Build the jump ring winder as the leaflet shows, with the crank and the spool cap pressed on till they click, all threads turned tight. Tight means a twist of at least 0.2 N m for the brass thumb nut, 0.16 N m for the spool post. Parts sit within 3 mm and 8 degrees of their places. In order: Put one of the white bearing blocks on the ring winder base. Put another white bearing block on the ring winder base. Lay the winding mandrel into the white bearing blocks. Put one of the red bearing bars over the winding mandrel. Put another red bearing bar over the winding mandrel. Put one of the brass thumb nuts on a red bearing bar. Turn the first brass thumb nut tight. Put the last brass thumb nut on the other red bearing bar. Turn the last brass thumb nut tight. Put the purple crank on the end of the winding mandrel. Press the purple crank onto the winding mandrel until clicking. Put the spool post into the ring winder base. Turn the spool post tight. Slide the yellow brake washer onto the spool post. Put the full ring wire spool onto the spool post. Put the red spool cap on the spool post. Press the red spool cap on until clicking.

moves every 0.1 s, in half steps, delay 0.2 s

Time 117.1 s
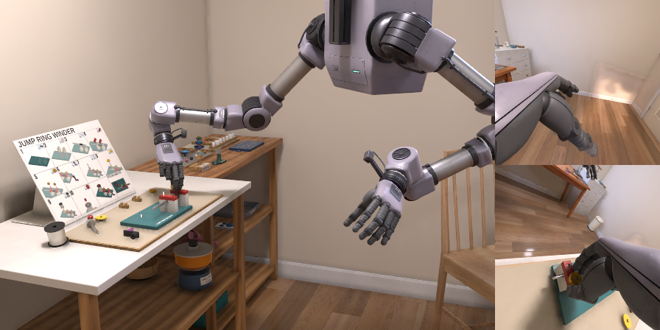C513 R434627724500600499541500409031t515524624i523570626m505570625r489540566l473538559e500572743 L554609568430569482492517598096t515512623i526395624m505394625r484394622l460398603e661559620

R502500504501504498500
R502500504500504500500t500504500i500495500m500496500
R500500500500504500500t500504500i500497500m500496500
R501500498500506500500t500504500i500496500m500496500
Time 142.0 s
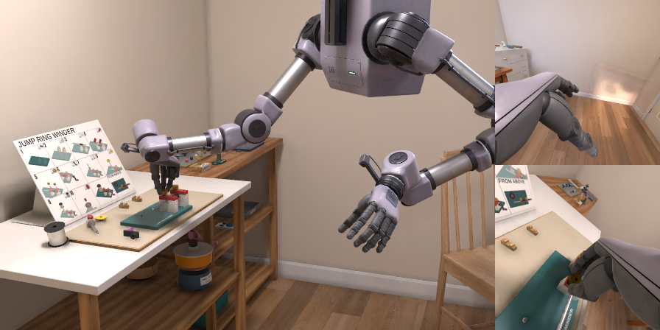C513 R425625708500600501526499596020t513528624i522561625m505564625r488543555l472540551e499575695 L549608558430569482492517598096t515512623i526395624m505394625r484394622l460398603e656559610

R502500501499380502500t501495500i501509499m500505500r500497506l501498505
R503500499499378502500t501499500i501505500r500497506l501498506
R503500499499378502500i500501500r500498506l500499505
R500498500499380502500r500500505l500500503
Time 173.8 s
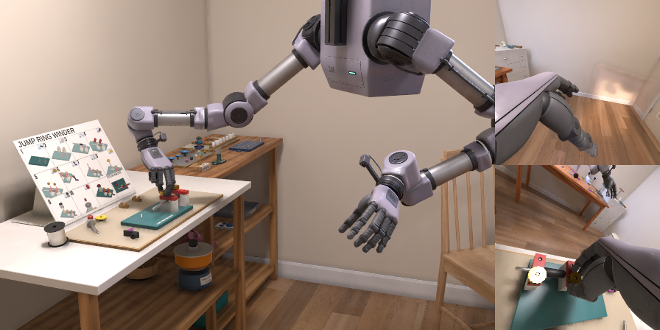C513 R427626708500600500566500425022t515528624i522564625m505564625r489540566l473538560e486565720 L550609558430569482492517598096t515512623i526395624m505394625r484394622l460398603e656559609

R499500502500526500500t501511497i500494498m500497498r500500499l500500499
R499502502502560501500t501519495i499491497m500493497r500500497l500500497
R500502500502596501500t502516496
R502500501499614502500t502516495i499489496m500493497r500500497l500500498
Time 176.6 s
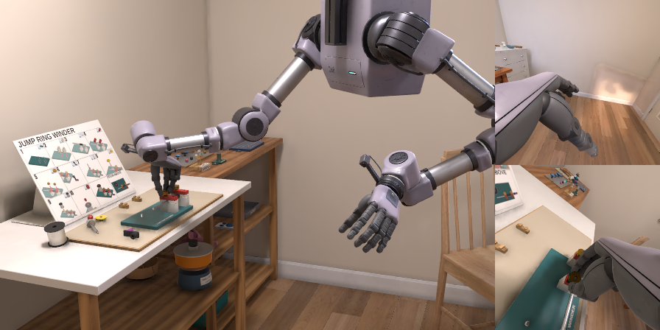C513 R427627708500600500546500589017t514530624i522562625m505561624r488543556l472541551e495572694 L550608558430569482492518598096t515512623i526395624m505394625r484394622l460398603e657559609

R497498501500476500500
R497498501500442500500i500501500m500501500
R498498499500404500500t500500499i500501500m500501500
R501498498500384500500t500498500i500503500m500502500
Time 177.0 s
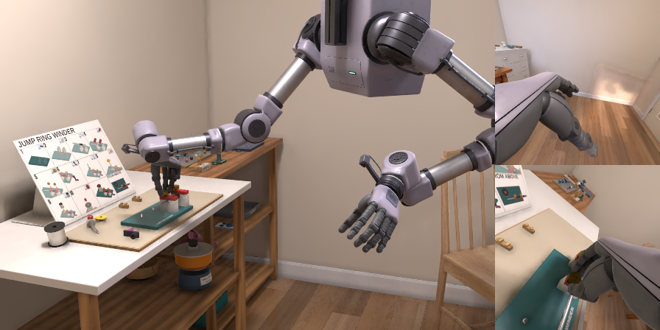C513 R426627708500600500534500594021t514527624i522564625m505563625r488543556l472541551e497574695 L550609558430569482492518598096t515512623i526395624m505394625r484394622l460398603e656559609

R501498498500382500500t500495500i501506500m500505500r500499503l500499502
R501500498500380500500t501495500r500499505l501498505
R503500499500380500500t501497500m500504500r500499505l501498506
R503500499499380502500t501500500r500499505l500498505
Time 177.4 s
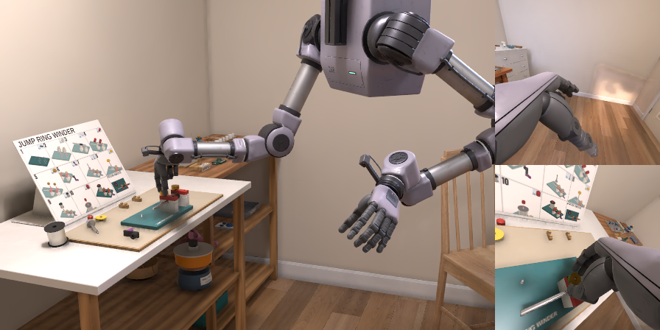C513 R426626708501600500456500590028t514524624i522568625m505567625r488542558l472540552e515586698 L550609558430569482492517598096t515512623i526395624m505394625r484394622l460398603e656559610

R500500500499382502500r500499505l500499503
R500502500499382502500r500499504l500500502
R500500500498380499500
R500500500498380499500l500500501
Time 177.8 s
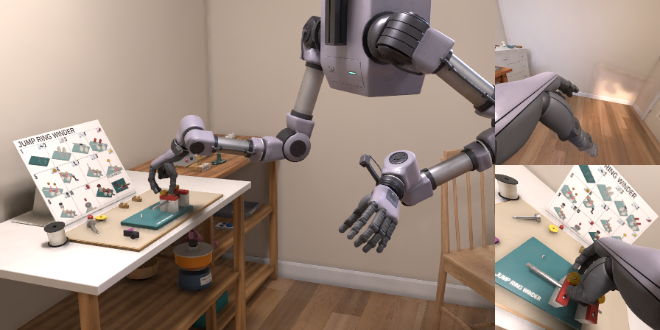C513 R426626708500600501404500527032t515523624i523570625m505570625r489541564l473538558e528592712 L550608558430569482492517598096t515512623i526395624m505394625r484394622l460398603e657559609

R500500500497382498500
R500504500497382498500
R500504500497390498500
R500500500496426500500
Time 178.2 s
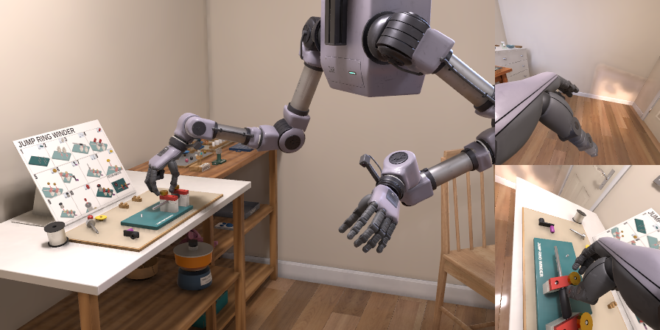C513 R427626708500600502416501446032t515523624i523570625m505570625r489540566l473538559e526589733 L550609558430569482492517598096t515512623i526395624m505394625r484394622l460398603e657559609

R500498500496470500500
hold
hold
R500500500i500498500m500499501
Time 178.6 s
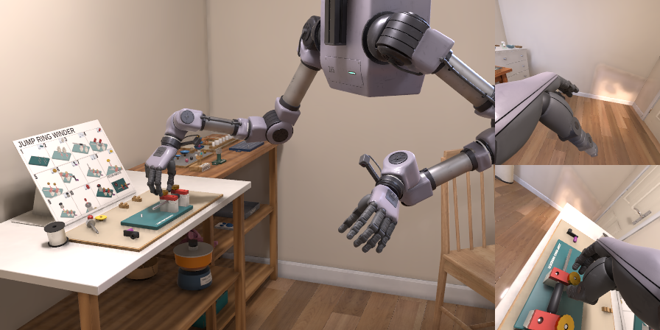C513 R427627708499600500447500415032t515523624i523570625m505570625r489540566l473538559e517583741 L550609558430569482492517598096t515512623i526395624m505394625r484394622l460398603e656559609

R503502499501504498500t500503501i500495500m500496501
R503502499501506498500m500495500
R501500498500506500500t500504500i500495500m500494499
R500500500500504500500t500505500i500495500m500494500
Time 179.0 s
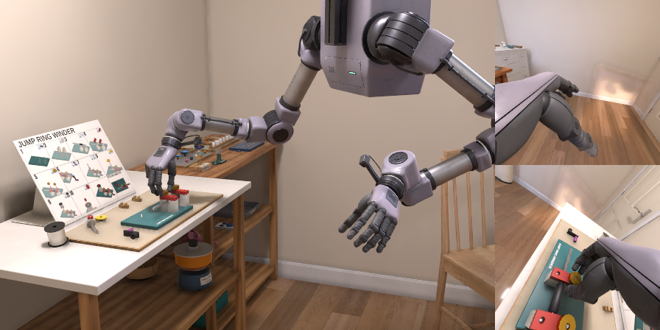C513 R427627708500600501445500416028t515525624i522567625m505567626r489540566l473538559e518583741 L550609558430569482492517598096t515512623i526395624m505394625r484394622l460398603e656559609

R500500500500506500500t500505500i500495500m500495500
R500500500500512500500t500502500i499494500m500501500
R500502500500524500500t500509498i500496499m500496498l500500499
R500502500500550500500t501518494i499492497m500491496r500500497l500500497
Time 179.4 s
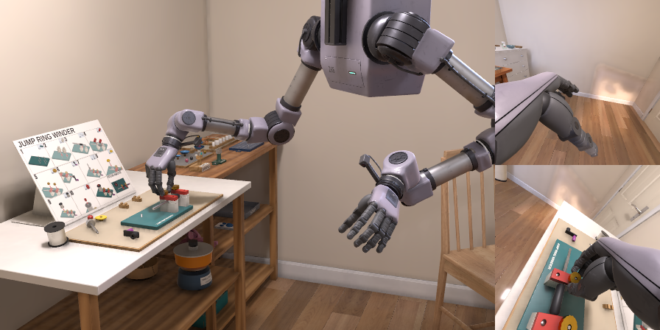C513 R427627707500600500442500419020t515528625i522562626m505563626r489540566l473538559e518584741 L549608558430569482492518598096t515512623i526395624m505394625r484394622l460398603e656559610

R500502500500576500500t502520493i499492496m500490495
R500500500500588500500t503521493i499490496m500489495r500500497l500500498
R500500500500592500500t503522492i499489496m500488495r500500497l500500498
R500500500502592501500t503523492i499488496m500487495l500500498
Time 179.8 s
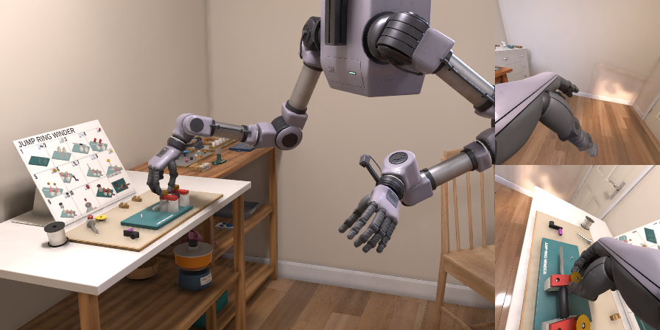C513 R427627707500600500415500448017t515530624i522561625m505563625r489540563l473538557e524587737 L550609558430569482492518598096t515512623i526395624m505394625r484394622l460398603e656559610

R500500500502586501500r500500497l500500498
R500500500502556501500r500501497l500501498
R500500500502524501500
Rr500501498l500501498
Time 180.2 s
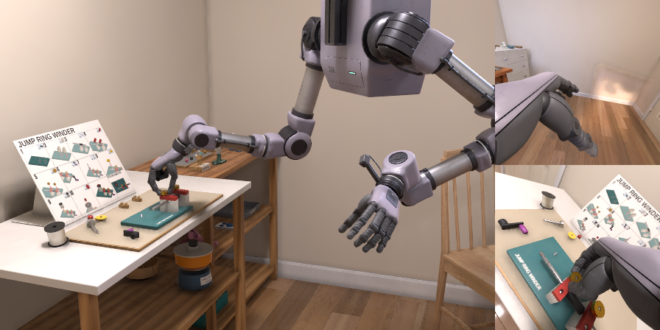C513 R427627707500600499400500506016t515531624i522561625m505563625r489541560l473538554e530592722 L549608558430569482492518598096t515512623i526395624m505394625r484394622l460398603e656559610

hold
Rt502517494i499491497m500490496
R502498501501498498500t501506499i500497499m500496499
R502498501501496498500t500499500i500501500m500501500r500500501l500500501
R502498501498490499500
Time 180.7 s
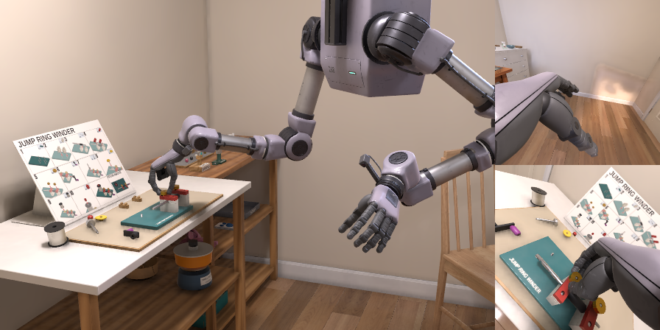C513 R427627707499600500401499511017t515531624i522561625m505563625r488542557l473539552e530592718 L550608558430569482492518598096t515512623i526395624m505394625r484394622l460398603e656559609

R502498501498480499500
R499496502500456500500t500499500i500500499m500500499
R500496500500436500500t500497500i500502500m500502500
R501498503500450500500t500494500i501506500m500506500r500499502l500499502
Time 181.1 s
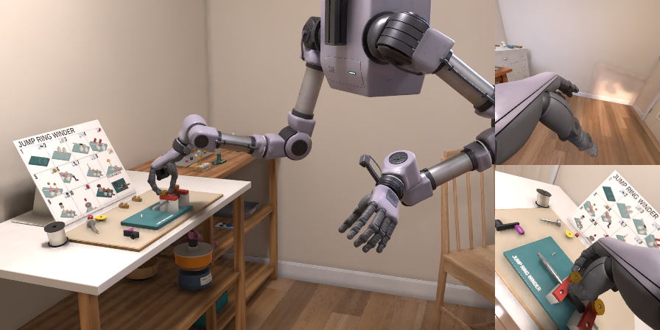C513 R427627707500600500400500503021t515529624i522564626m505565626r488542558l473539553e530592721 L550609558430569482492517598096t515512623i526395624m505394625r484394622l460398603e657559609

R502502501t500494500i501507500m500505500r500499505l500499504
R501504498498496499500t500498500i500504500r500499505l500499505
Ri500501500r500499505
Rl500500502
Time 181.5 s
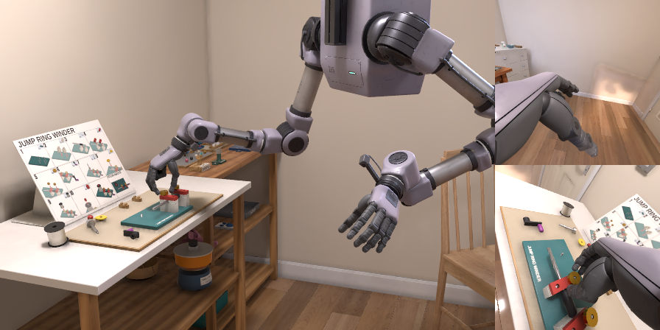C513 R427626708500600501404500473031t515523624i522569625m505569625r489541560l473538555e529591729 L549609558430569482492517598096t515512623i526395624m505394625r484394622l460398603e657559609

Rr500500502l500500501
R501500498500492500500r500500501l500500501
R500500500500456500500r500500501
R500500500500416500500
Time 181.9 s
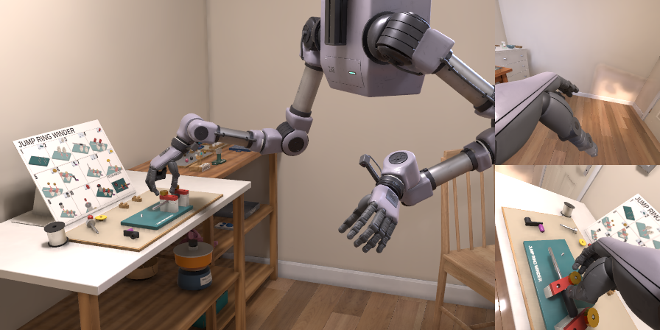C513 R427627708501600500404501473032t515524624i523570625m505570625r489540565l473538559e528590729 L550609558430569482492518598096t515512623i526395624m505394625r484394622l460398603e656559609

R500498504500394500500
R499498502498390499500
R500496500497388498500
R500492500497390498500
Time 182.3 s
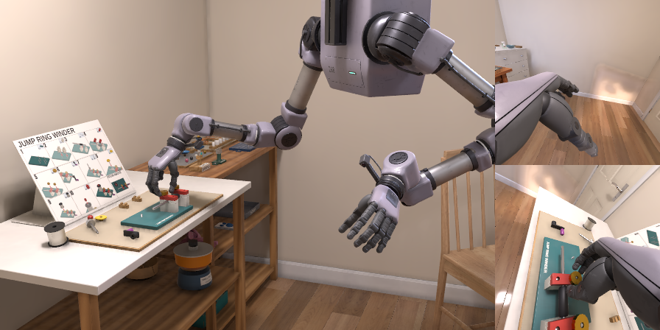C513 R427627708500600501428501431032t515524624i523570625m505570625r489540566l473538559e522586739 L550609558430569482492517598096t515512623i526395624m505394625r484394622l460398603e657559609

R500494500498388499500
R500496500498388499500
R498500499498388499500
R500502500499394497500
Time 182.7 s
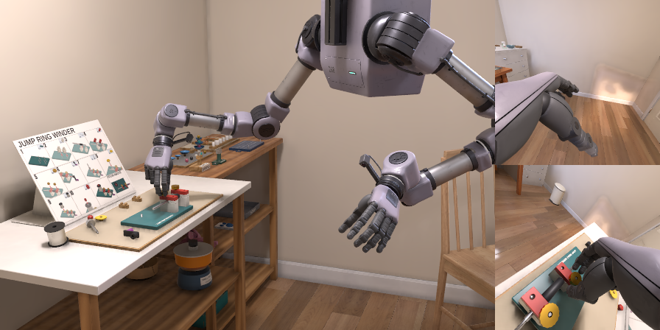C513 R427626708500600501498501400032t515524624i523570625m505570625r489540566l473538559e504578737 L550609558430569482492517598096t515512623i526395624m505394625r484394622l460398603e657559609

R500500496499430497500
R502498497501470498500
hold
hold
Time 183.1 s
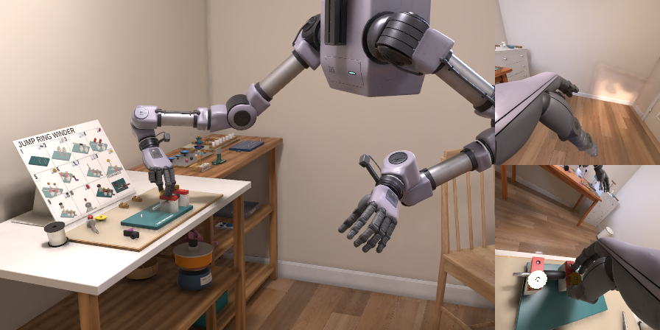C513 R427626708500600499560499420032t515524624i523570625m505570625r489540566l473538559e488567722 L549608558430569482492518598096t515512623i526395624m505394625r484394622l460398603e656559610

hold
hold
R498500499t500503500i500497500m500496500
R497498498500502500500t500505500i500495500m500495500
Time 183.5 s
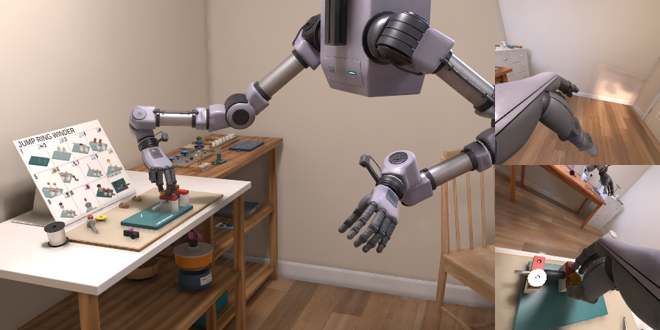C513 R427626708500600500563500422032t515524624i523570625m505570625r489540566l473538559e487567721 L550609558430569482492518598096t515512623i526395624m505394625r484394622l460398603e656559609

R496498500m500495500
R497500501500502500500t500499500i500495500m500495500
R500500500500502500500i500495500m500495500
Ri500495500m500495500
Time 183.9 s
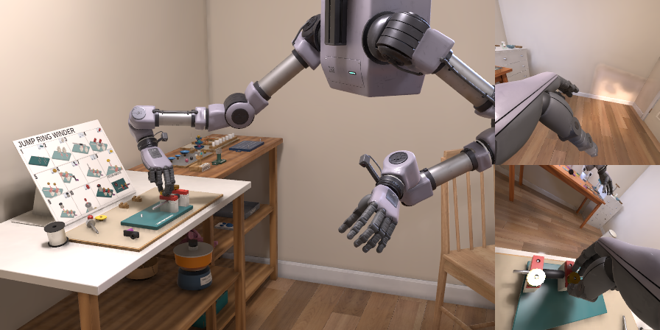C513 R427626708501600500562500421023t515527624i522566625m505565625r489540566l473538559e487566721 L550609558430569482492517598096t515512623i526395624m505394625r484394622l460398603e656559609

R500500500500502500500i500501500m500494500
Rt501510498i500496499m500496498
R499500502500502500500t503527491i499487495m500488493r500500497l500500498
R499500502500502500500t504539482i498479491m500482489
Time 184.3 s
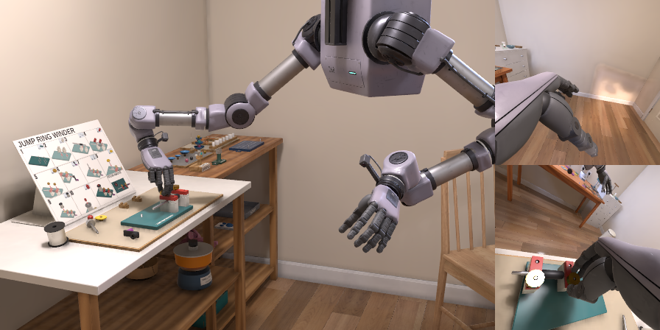C513 R427626707501600500561500421022t515525624i522563626m505561626r489540566l473538559e487566721 L550608558430569482492518598096t515512623i526395624m505394625r484394622l460398603e656559609

R500500500500502500500t503531488i499484494m500485492r500500497l500500497
R500498500500508500500i499484494m500485492r500500497
R499500502500534500500t503531487m500484492r500500497l500500498
R499500502500560500500t504532486i499483493r500500497l500500498
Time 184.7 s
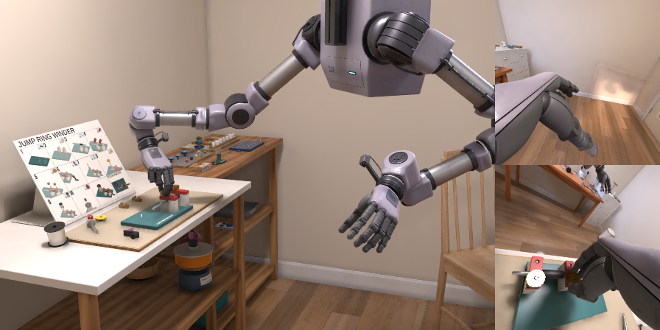C513 R427626708501600500560500420017t515529624i522561625m505560625r489540563l473538557e487566721 L550609558430569482492518598096t515512623i526395624m505394625r484394622l460398603e656559609

R500500500500576500500t504534484i498481492m500483491r500501497l500500498
R500500500500580500500t506538482i498479491m500481490l500501498
R500502500499578502500t507541479i498478490m500479488r500501498l500501498
R500502500501578503500r500501498l500501498
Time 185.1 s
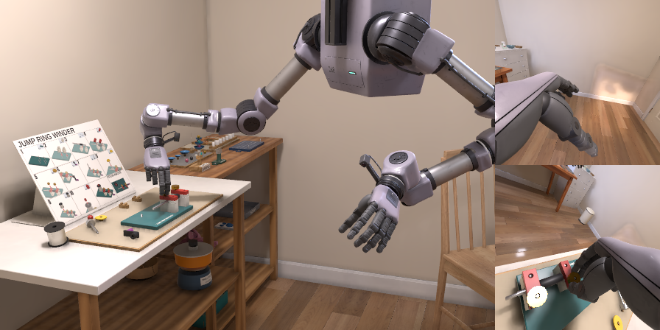C513 R427626708501600501522500402016t514530623i522561625m505560625r488541559l473538554e495573730 L550609558430569482492517598096t515512623i526395624m505394625r484394622l460398603e656559609

R500504500499578502500l500501498
R500504500500578500500m500479489r500501499
R499506502500578500500
R500506500502574501500
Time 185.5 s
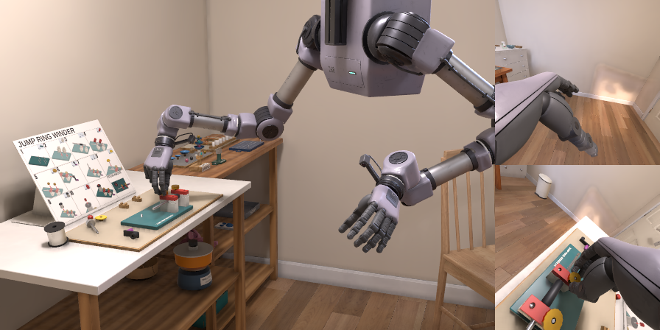C513 R427627708501600500467500406016t513530623i522561625m505560625r488542557l472539552e510580739 L550609558430569482492517598096t515512623i526395624m505394625r484394622l460398603e656559609

R502506501501548503500
hold
R501506503500504500500
hold
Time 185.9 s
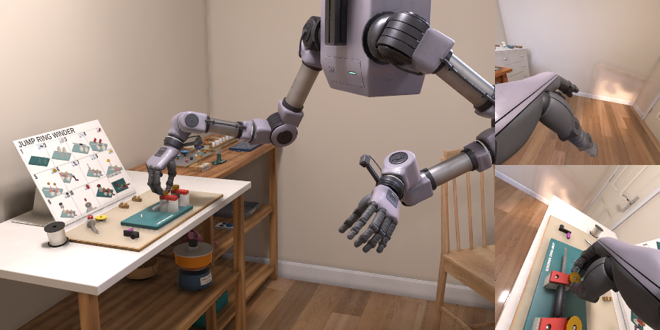C513 R427627707500600500432500427016t512530623i522561625m505560625r488542556l472539551e520585740 L550609558430569482492518598096t515512623i526395624m505394625r484394622l460398603e656559610

Rt510541479r500501499l500501499
R499506502501504498500
R500506500501524498500
R502506501503548499500
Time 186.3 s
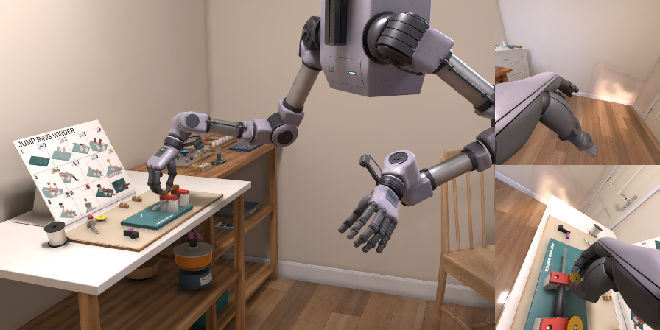C513 R427627708500600500431500428016t513530623i522561625m505560625r488543556l472540551e521585740 L550609558430569482492518598096t515512623i526395624m505394625r484394622l460398603e656559609

R502506501502560501500
R502506501500562500500
R502506501501562498500
R502506501503560499500
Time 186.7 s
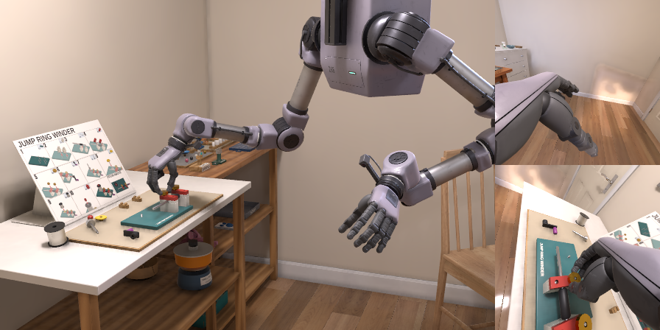C513 R427627708500600500412500453016t513530623i522561625m505560625r488543555l472540550e525588735 L550609558430569482492518598096t515512623i526395624m505394625r484394622l460398603e656559610

R502506501503540499500
Rt511541478m500480489
hold
hold
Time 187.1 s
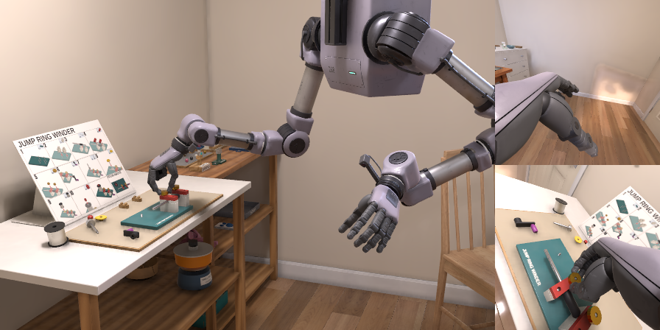C513 R427627707500600500401500485015t511530623i522560624m505560625r488543555l472540550e529591726 L550608558430569482492518598096t515512623i526395624m505394625r484394622l460398603e656559610

R502506501501514498500
R502506501501526498500
R502506501501522498500
Rt512541478i498478490
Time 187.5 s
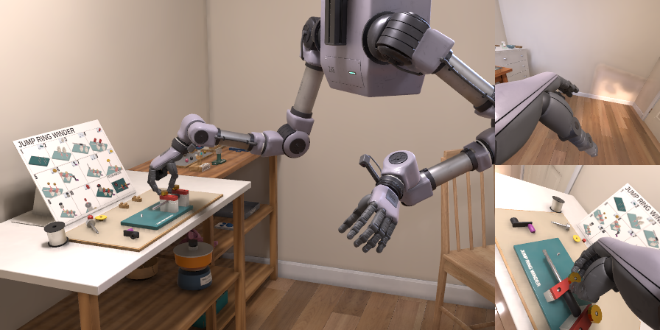C513 R427627707500600500400500490015t512530623i522561624m505560625r488543555l472540550e529591725 L549609558430569482492518598096t515512623i526395624m505394625r484394622l460398603e656559609

hold
hold
R502502501t510532486i499483493m500484492
R502500501t503512497i499494498m500494498
